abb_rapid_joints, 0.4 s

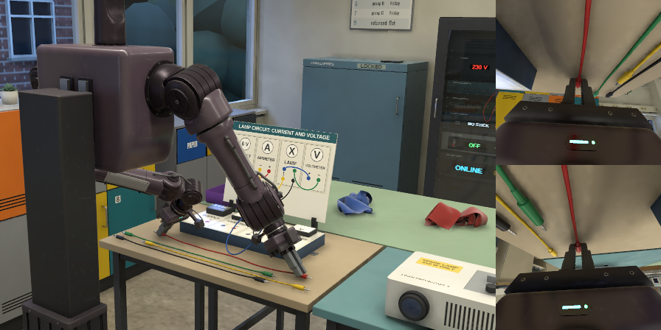R joints 18 25 -44 77 -1 -97 -52, 467 -294 872, -1 -63 -78, 100 -3 1, 11. L joints 24 19 -50 71 -4 -98 -49, 486 241 871, 2 63 -77, -100 3 -1, 11. Torso joints 906. Base. Camera -906 -1023 1546, 81 54 -23, 56 -83 2
T_ROB_R: MoveAbsJ [18.2,25.2,-44.5,76.7,-1.2,-97.5,-51.9], vmax, fine, tool0;
T_ROB_R: g_MoveTo 10.7;
T_ROB_L: MoveAbsJ [23.7,19.2,-50.2,70.8,-4.0,-98.2,-48.8], vmax, fine, tool0;
T_ROB_L: g_MoveTo 10.7;
Set_torso [905.7];
Set_base [0.0,0.0,0.0];

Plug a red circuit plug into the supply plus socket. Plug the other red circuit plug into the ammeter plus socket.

T_ROB_R: MoveAbsJ [4.6,35.2,-38.5,103.7,2.5,-98.4,-48.5], vmax, fine, tool0;
T_ROB_R: g_MoveTo 0.0;
T_ROB_L: MoveAbsJ [10.8,30.5,-44.2,99.8,-1.1,-99.6,-45.7], vmax, fine, tool0;
T_ROB_L: g_MoveTo 0.0;
Set_base [0.1,0.0,0.0];
